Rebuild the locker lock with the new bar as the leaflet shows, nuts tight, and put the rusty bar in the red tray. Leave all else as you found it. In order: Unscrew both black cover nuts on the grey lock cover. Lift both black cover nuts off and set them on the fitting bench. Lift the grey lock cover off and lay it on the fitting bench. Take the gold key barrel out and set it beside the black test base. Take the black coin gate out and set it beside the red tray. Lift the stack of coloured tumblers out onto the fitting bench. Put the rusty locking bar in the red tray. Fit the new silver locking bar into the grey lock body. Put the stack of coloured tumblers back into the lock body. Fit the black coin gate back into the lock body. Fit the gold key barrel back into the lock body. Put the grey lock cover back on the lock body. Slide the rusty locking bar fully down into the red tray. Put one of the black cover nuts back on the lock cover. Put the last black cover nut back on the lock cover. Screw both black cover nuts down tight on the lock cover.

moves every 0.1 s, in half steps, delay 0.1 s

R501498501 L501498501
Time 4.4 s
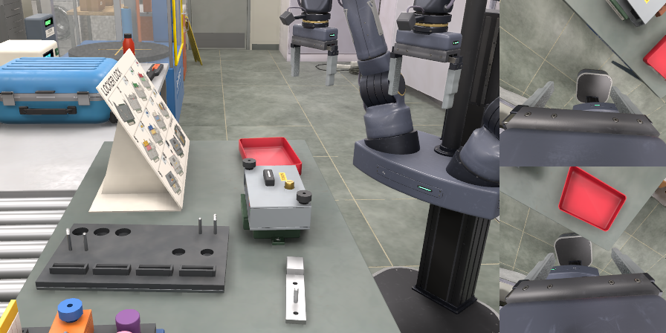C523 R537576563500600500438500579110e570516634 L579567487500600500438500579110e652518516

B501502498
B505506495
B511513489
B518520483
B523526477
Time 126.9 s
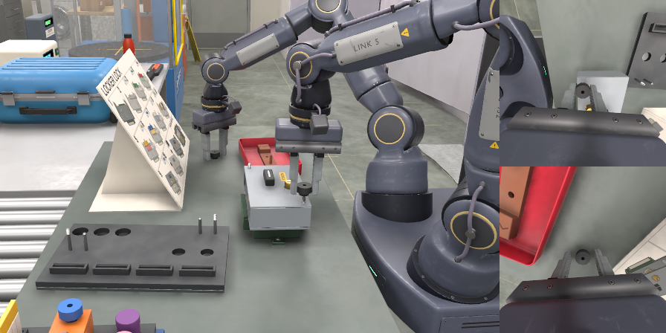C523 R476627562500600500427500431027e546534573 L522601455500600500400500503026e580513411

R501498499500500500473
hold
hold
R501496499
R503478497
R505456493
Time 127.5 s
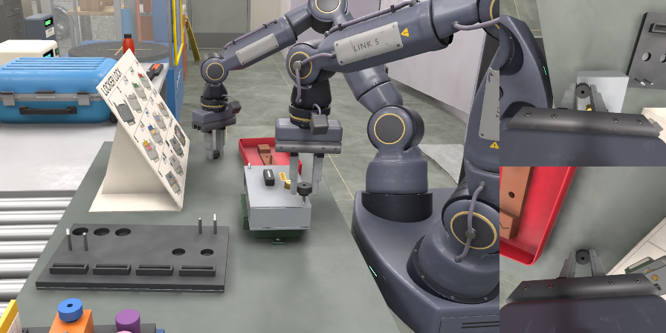C523 R476626562500600500427500431025e546534573 L522601455500600499400500503026e580513411

R510434475500498500500
R518428451500496500500
R527438425500494500500
R533456408500494500500
R533468400500492500500
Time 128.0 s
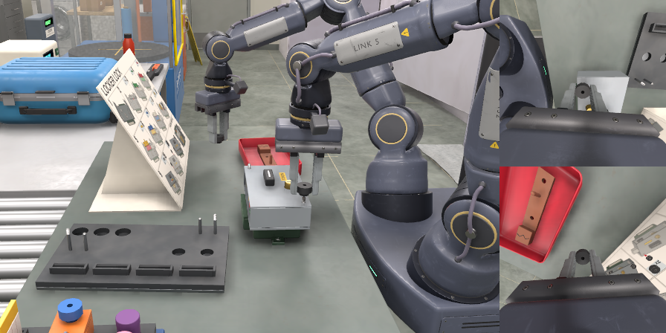C523 R482610546500600500430500428025e553527567 L522601455500600499400500503026e580513411

R535468396500492500500
R535470398500492500500
R536470397500492500500
R535470398499492499500
R536468397499494499500
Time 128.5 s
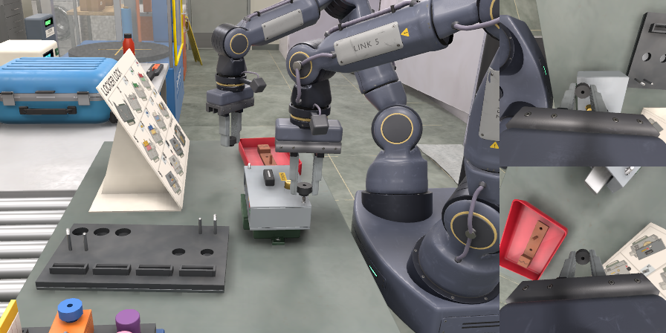C523 R490603519500600500436500424025e553523561 L522601455500600500400500503026e580513411

R535470401500494500500
R535472401500492500500e476502479
R532482410500492500500
R528492418
R518508446497496500500
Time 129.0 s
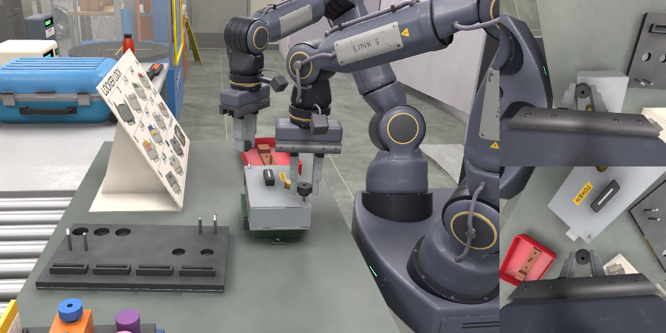C523 R497598497500600501440500420025e547523555 L522601455500600500400500503026e580513411

R511520471
R506518492
hold
hold
hold
hold
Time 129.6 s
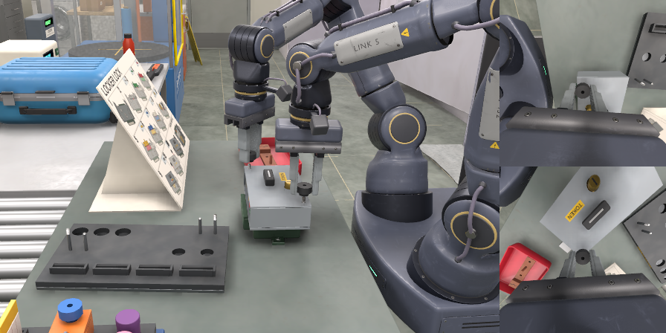C523 R498601493500600499441499420025e545524554 L522601455500600500400500503026e580513411

R500500500501500501500 L501500499
R500504500503502500500 L501502499
R501506501503516500500 L501504499501514499500
R501504501500532500500 L503506500501530499500
R503504500499540501500 L503506500500540500500
R503504500500540500500 L503504500499542501500
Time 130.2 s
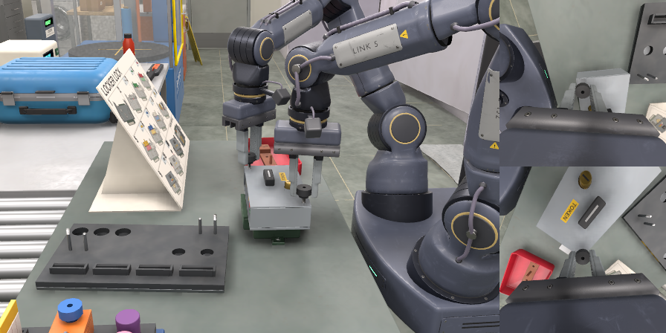C523 R498603494500600500426500432025e545524553 L522603455500600500402500521026e580513411

R503504500500540500500 L503504500500540500500
R501504499500540500500 L501504499500540500500
R503504500500540500500 L501504499500540500500
R503504500500540500500 L501504501500540500500
R501504501500540500500 L501504501500540500500
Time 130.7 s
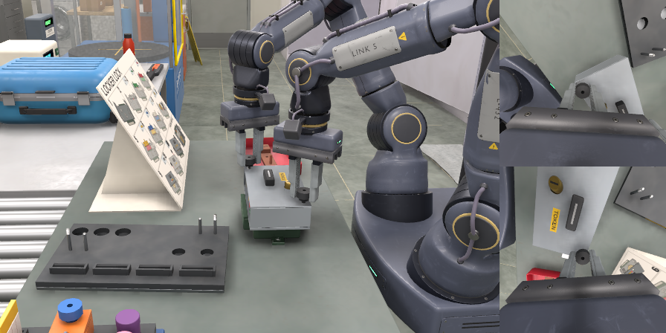C523 R498604494500600500407500463025e546523551 L522604455500600500416500555026e579514411

R500504500500536500500 L501504499500538500500
R500502500500524500500 L500502500501524501500
R501500501
hold
hold
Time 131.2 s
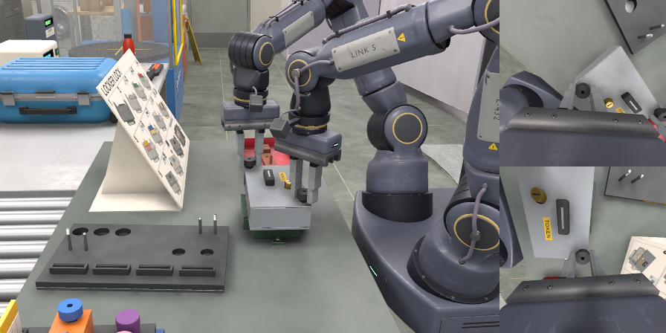C523 R498604494500600500402500480025e547522550 L523604455500600500428500569026e578514410

R501500501501544501500 L501504499501542501500
R501500501501588501500 L501504499501586501500
R501500501500610500500 L501504499501606501500
R501500501500612500500 L501504499500608500500
R501500501500612500500 L501504499500608500500
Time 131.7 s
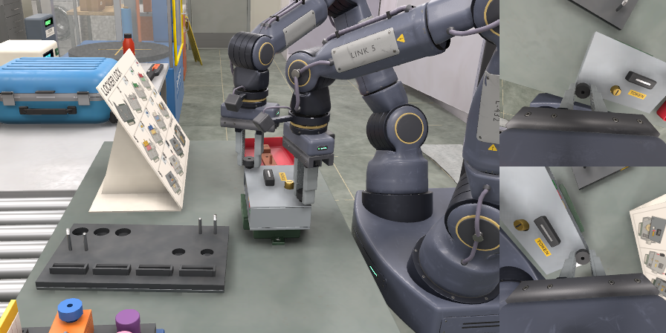C523 R498605493500600500417500556025e549521548 L522604455500600500497500600026e577514409

R501500501500612500500 L501504499500608500500
R501500501500610500500 L501504499500606500500
R501500501500612500500 L501502499500608500500
R500500500500612500500 L501502499500610500500
R500500500500612500500 L501504499501610501500
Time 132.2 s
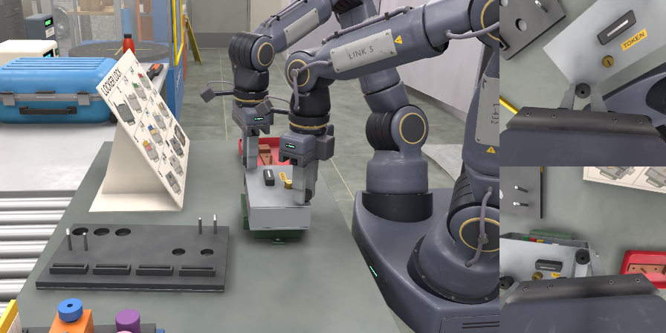C523 R498605493500600500501500600025e551519544 L522604455500600500580500560026e576515407

R500500500500610500500 L501504499500608500500
R500500500500612500500 L501504499500608500500
R500500500500612500500e505496493 L501504499500608500500
R500500500500612500500 L501502499500608500500
R500500500500610500500 L501502499500608500500
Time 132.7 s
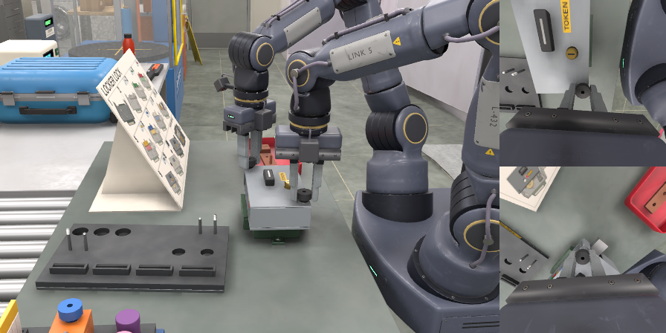C523 R498605493500600500579500561025e553517541 L523604455500600500597500477026e575515406

R500500500500610500500 L501504499500608500500
R500500500500612500500 L501504499500610500500
R500500500500612500500 L501504499500610500500
R500500500500612500500 L501504499500608500500
R500500500500604500500 L500502500500608500500
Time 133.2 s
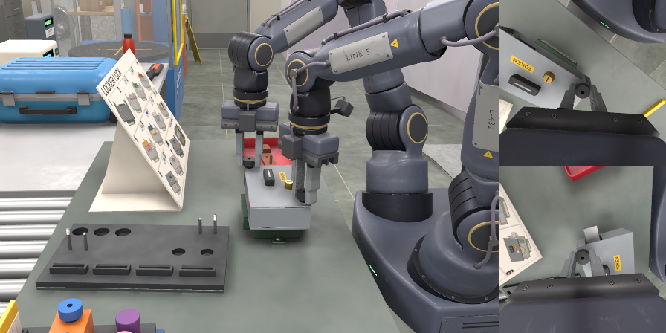C523 R498605493500600500591500458025e555516537 L523605455500600500527500404026e574516404

R500500500500566500500 L500502500501608501500
R500500500500526500500 L500504500501600501500
L500502500500564500500
hold
L500502500501504501500
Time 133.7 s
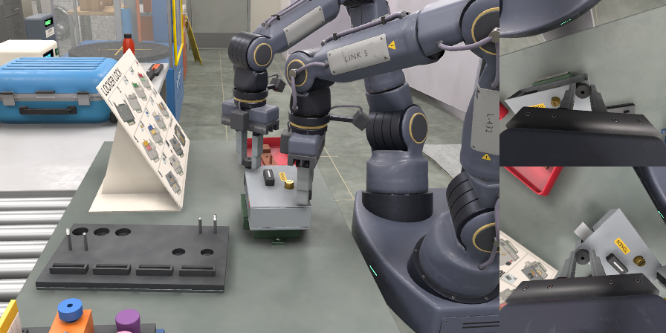C523 R498605493500600500580500440025e556516536 L523605455500600500470500405026e573517402

hold
L500502500500500500500
hold
hold
L501500501500500500500
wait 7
R500500500500500500511 L501500501500500500510
hold
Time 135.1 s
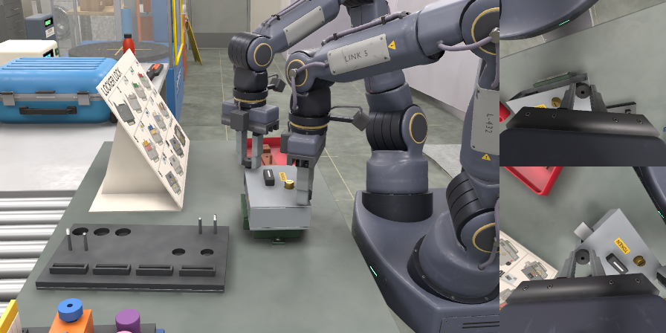C523 R498605493500600500580500440025e556516536 L523605455500600500469500405026e573517402

L500502500
L501502499500498500500
R501500501500490500500 L501502499500490500500
R501500501500454500500 L503500500500454500500
R501500501500414500500 L503498500500412500500
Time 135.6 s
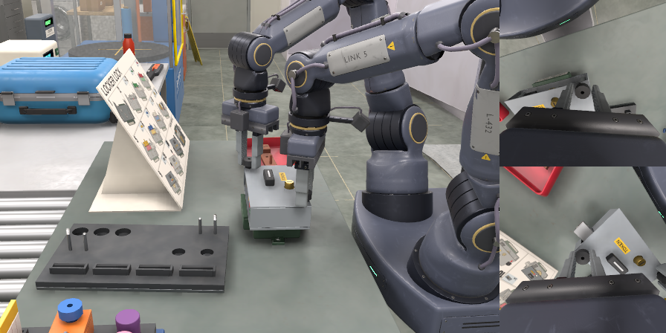C523 R498605493500600500583500444025e556516537 L522605454500600500475500403036e572517402

R503500500500394500500 L503498500500392500500
R503498500500392500500 L503498500500388500500
R503498500500392500500 L501500501500386500500
R500500500500390500500 L501500501500382500500
R503500500500388500500 L501498501499384501500
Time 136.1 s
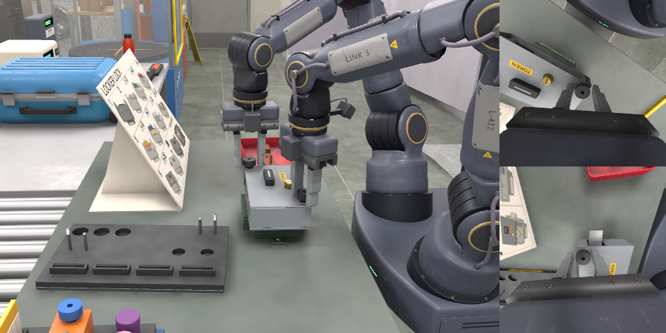C523 R498605493500600500594500534036e554517540 L522605455500600500566500425036e574516404

R503498500500390500500 L501498499499386501500
R503498500500392500500 L501498499500386500500
R500500500500392500500 L503500500500386500500
R500500500500392500500 L501500501500388500500
R503498500500390500500 L503500500500386500500
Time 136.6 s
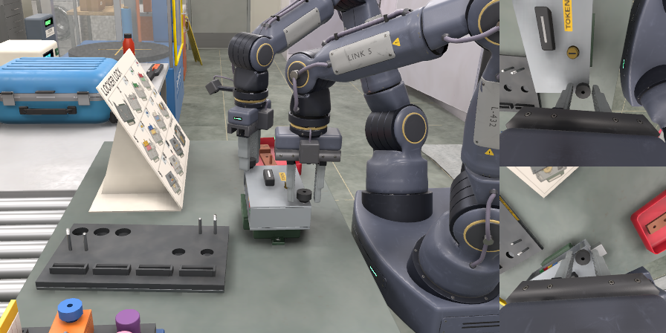C523 R498605493500600500525500597036e552518543 L522605455500600500598500517036e576515406

R503498500500388500500 L503498500500384500500
R503500500500390500500 L503498500500384500500
R503500500500392500500 L500500500500386500500
R503500500500390500500 L500500500500382500500
R501498501500390500500 L503498500500384500500
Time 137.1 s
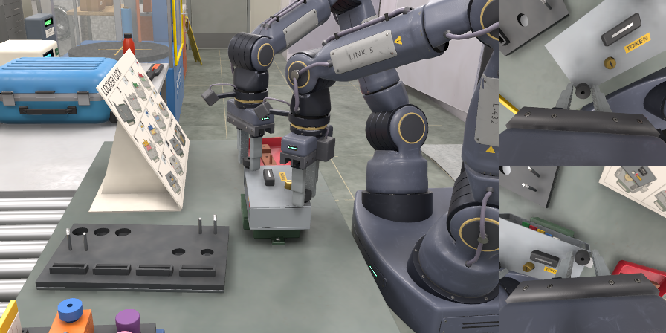C523 R498605493500600500433500574036e550520546 L522605454500600500535500594036e577514408

R501498501500390500500e485512516 L503498500501386501500
R501498499500390500500 L503500500501386501500
R501500499501390501500 L501500501500384500500
R503498500501390501500 L501498501500386500500
R503498500500390500500 L501498499500384500500
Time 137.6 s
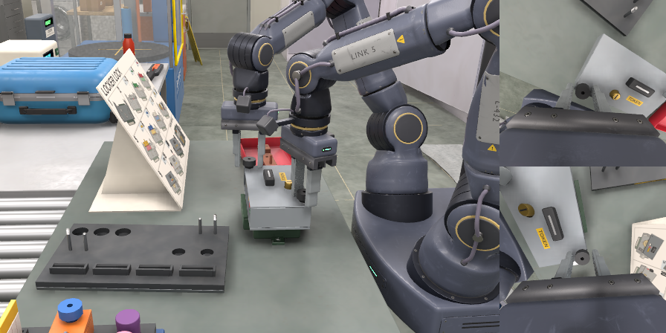C523 R498605493500600500401500485036e547522550 L522605455500600500438500579036e578514410

R503498500500390500500 L501500499500384500500
R500500500500390500500 L503500500500384500500
R501500501500392500500 L501498501500388500500
R503500500500390500500 L503498500501384501500
R503498500500390500500e479518519 L501500499501384501500
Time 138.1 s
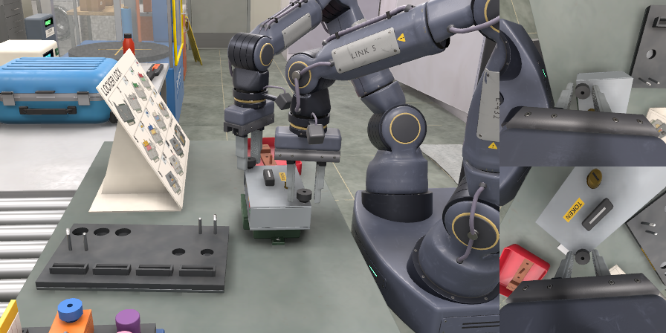C523 R498605494500600500457500410036e543525554 L522605455500600500401500488036e579513412

R501498499500398500500 L503500500500392500500
R500500500500436500500 L503500500500432500500
R503500500500472500500 L503498500500472500500
R503498500 L501498499
hold
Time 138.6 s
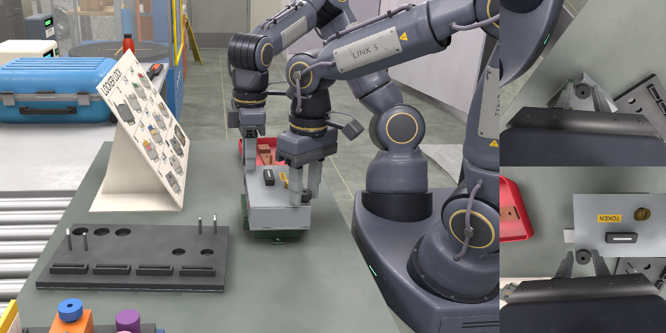C523 R498605494500600500515500401036e541528556 L523605455500600500426500432036e580513413

R501498499500502500464 L501500499500500500464
hold
L503498500
hold
hold
hold
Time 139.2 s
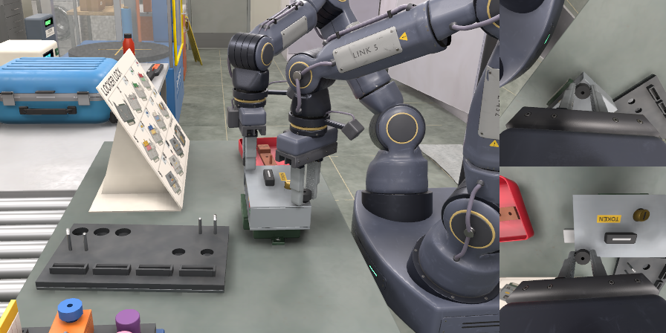C523 R498605493500600500515500401025e541528556 L523605455500600500426500432027e580513413

R501500501500506500500 L500498500500508500500
R501500501500544500500 L500498500500546500500
R501500501500584500500 L500500500499588501500
R503500500501604501500 L500498500500608500500
R503500500501608501500 L500498500500614500500
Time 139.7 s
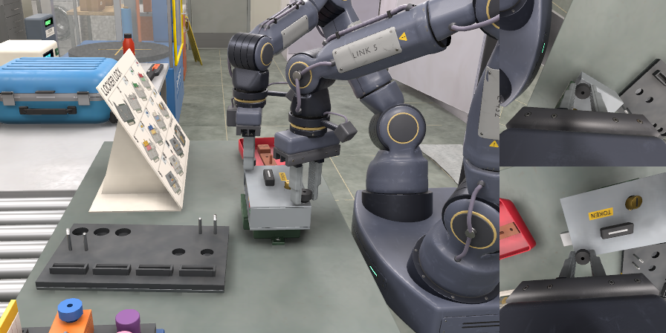C523 R498605493500600500475500403025e543525554 L523605455500600500405500468027e579513412

R503500500500608500500 L500498500500614500500
R503500500500610500500 L500500500500616500500
R501500501500608500500 L500500500501614501500
R501500501500608500500 L500500500501614501500
R500500500500612500500 L500500500500616500500
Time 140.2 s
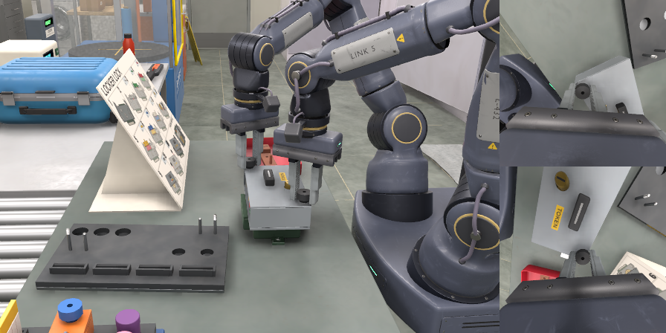C523 R498605494500600500406500466025e547522550 L523605455500600500423500564027e578514410

R500500500500610500500 L500498500500614500500
R500500500501610501500 L500498500501616501500
R500500500501608501500 L500500500501614501500
R500500500500608500500 L500500500500614500500
R500500500499608501500 L503500500501614501500
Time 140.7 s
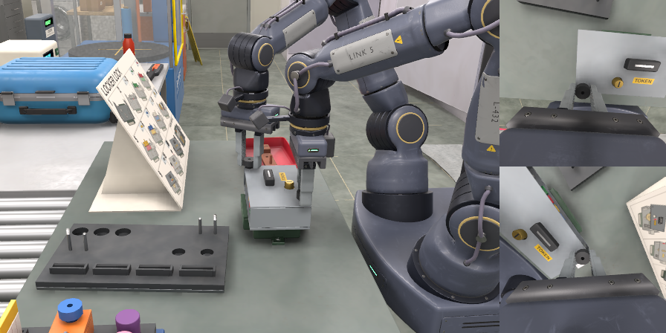C523 R498605494501600500426500568025e549520546 L523605455500600500526500597027e576514408

R500500500501608501500 L503500500501614501500
R500500500501608501500 L501498499500614500500
R500500500501608501500e505496493 L501498499500614500500
R500500500501610501500 L501500499500614500500
R500500500501610501500 L501500499500614500500
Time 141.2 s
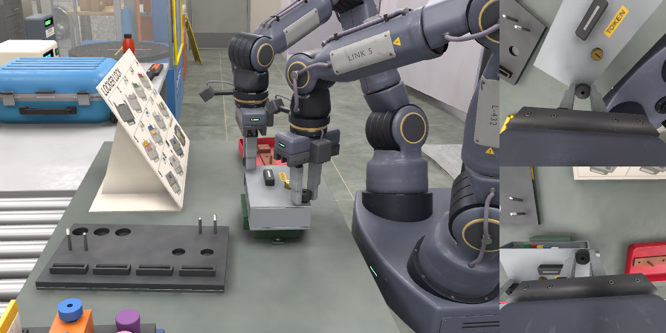C523 R498605493500600500505500600025e551518543 L523605455500600500593500538027e575515406

R500500500500610500500 L501500499500614500500
R500500500500610500500 L501500499500616500500
R500500503501608501500 L501498499500616500500
R501500501500608500500 L501498499500614500500
R501500501500608500500 L501500499500612500500
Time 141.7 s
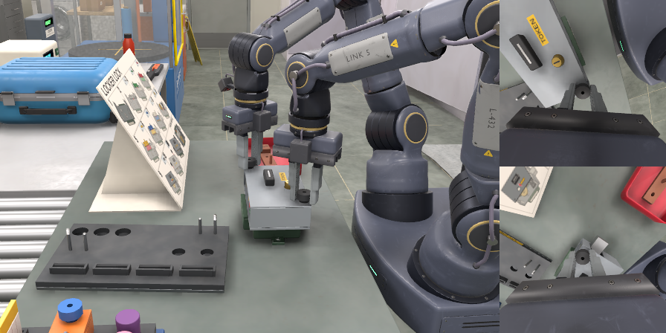C523 R498605493500600500586500551025e554517540 L523605455500600500580500440027e574516404

R501500501501610501500 L501500499500614500500
R501500501500610500500 L500500500500616500500
R501500501500610500500 L500498500501616501500
R501500501500602500500 L500498500501606501500
R501500501500566500500 L500498500500568500500
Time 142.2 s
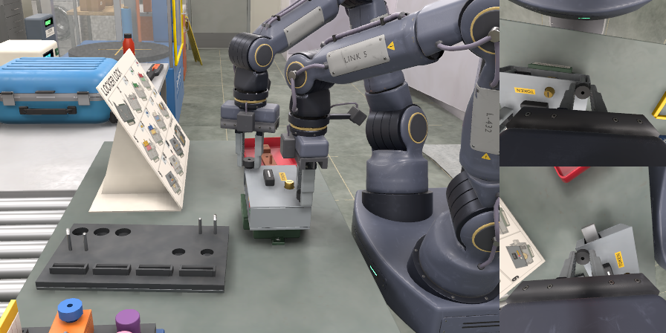C523 R498605493500600500591500458025e556515536 L523605455500600500491500400027e572517402

L500498500501528501500
hold
L500498500500500500500
hold
hold
L501498501500500500500
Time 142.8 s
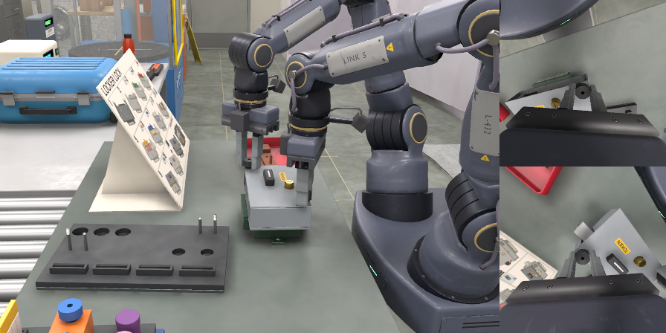C523 R498605493500600500581500441025e556515536 L523605455500600500469500405027e572517401

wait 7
R501500501500500500511 L501498501500500500510
hold
L500498500
L500498500501498501500
R503498500500494500500 L501498499500490500500
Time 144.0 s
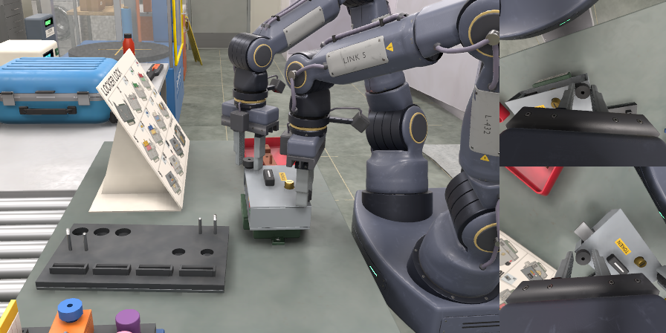C523 R498605494500600500581500441036e556515536 L522605455500600500471500404037e572517401

R503498500501458501500 L503500500500454500500
R503498500501418501500 L503500500500414500500
R503498500500396500500 L503500500500392500500
R501498501500390500500 L503500500500384500500
R500498500500390500500 L501500501500384500500
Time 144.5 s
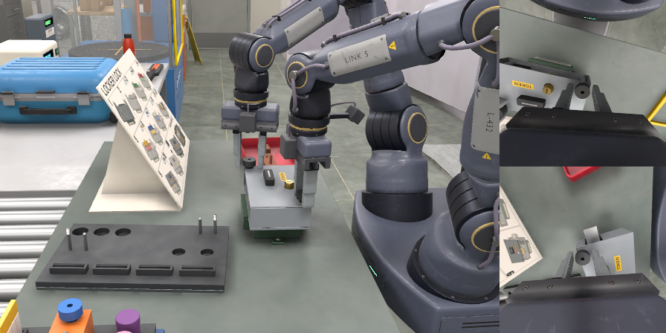C523 R498605494500600500600500505036e555516538 L522605454500600500541500409037e573517403

R501500499500390500500 L501498501500386500500
R501500499500390500500 L503498500500384500500
R503500500500390500500 L503498500500384500500
R503498500500392500500 L503500500500388500500
R501498501501390499500 L500500500500386500500
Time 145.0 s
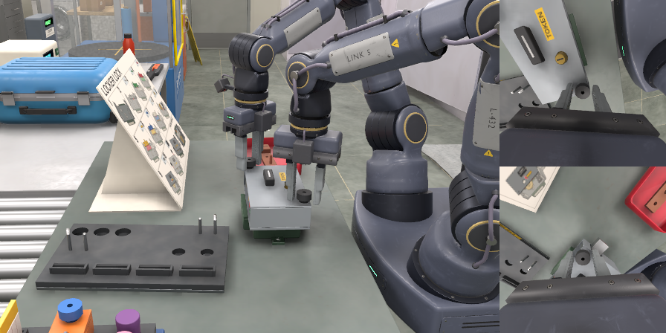C523 R498605493500600500551500586036e553517542 L522605455500600500599500488037e575516405

R501498501501392499500 L501498499500386500500
R503500500500392500500 L503498500500386500500
R503498500500392500500 L503498500500386500500
R501498499500392500500 L501500501500386500500
R500500500500390500500 L501500501500386500500
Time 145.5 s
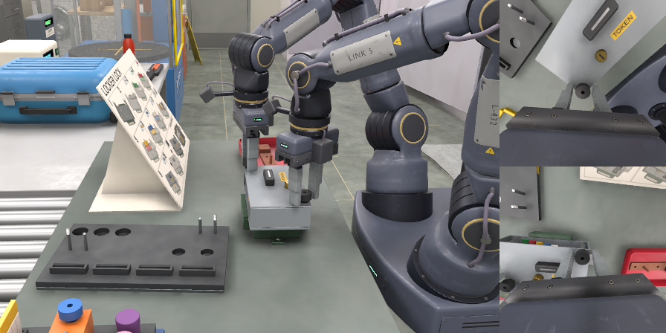C523 R498605493500600500458500591036e551519545 L522605455500600500562500578037e576515407

R503500500500390500500 L503500500501386499500
R503498500500390500500 L501498499500386500500
R503498500500392500500 L503498500500386500500
R501500501500390500500e484512518 L501498501500384500500
R501500501500390500500 L501500501500384500500
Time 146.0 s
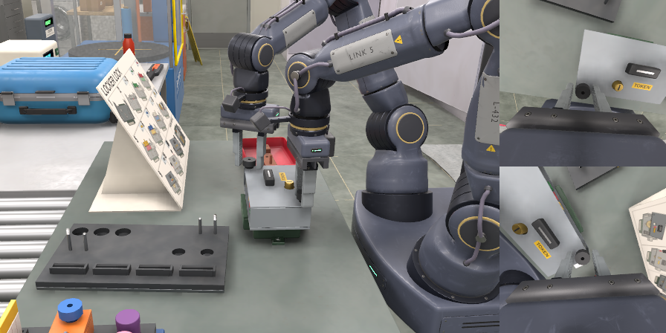C523 R498605494500600500400500504036e548521548 L522605455500600500455500589037e577514409

R500498500500390500500 L500500500500384500500
R501498499500392500500 L503500500500386500500
R503498500500392500500 L503498500501386501500
R503500500500390500500 L503498500500386500500
R503500500500390500500 L501498499500386500500
